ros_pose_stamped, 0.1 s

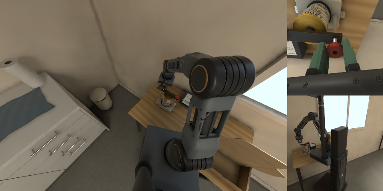R 464 132 223, -1 0 -100, 16 99 0, 28. Base. Head 13 58. Camera 8 182 782, 52 12 -85, 23 -97 0
pose: {position: {x: 0.4639, y: 0.1319, z: 0.2231}, orientation: {x: -0.083, y: -0.997, z: 0.001, w: 0.003}}
gripper: {position: 0.0284}
base: {forward: 0.0000, left: 0.0000, turn_left: 0.000}
head: {pan: 0.228, tilt: 1.007}

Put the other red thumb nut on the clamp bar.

pose: {position: {x: 0.4639, y: 0.1320, z: 0.2181}, orientation: {x: -0.104, y: -0.995, z: 0.001, w: 0.003}}
gripper: {position: 0.0185}
